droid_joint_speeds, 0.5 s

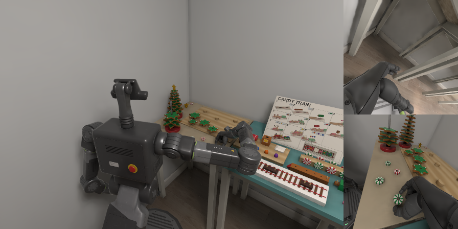R joints 27 82 -27 92 122 -66 -34, 400 -397 865, -25 32 -91, 79 61 0, 24, tips 15 19 124, 15 73 126, 7 43 74, -10 40 66, -22 39 60. L joints -12 13 -29 62 127 -39 -47, 180 0 494, -18 -96 -23, -94 10 33, 96, tips 15 12 123, 21 -106 124, 4 -106 125, -13 -107 122, -28 -104 102. Torso joints 238. Base. Camera -620 -468 1670, 82 31 -49, 32 -95 -6

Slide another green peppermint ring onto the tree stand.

[0.14, 0.01, 0.05, 0.07, -0.04, -0.12, 0.18, 1.00, 0.001, 0.015, -0.003, 0.003, -0.024, -0.005, 0.000, 0.000, -0.004, 0.000, 0.000, -0.004, 0.002, 0.000, -0.004, 0.00, 0.00, 0.00, 0.00, 0.00, 0.00, 0.00, 0.00, 0.000, 0.000, 0.000, 0.000, 0.000, 0.000, 0.000, 0.000, 0.000, 0.000, 0.000, 0.000, 0.000, 0.000, 0.000, 0.000, 0.000, 0.000, 0.000]
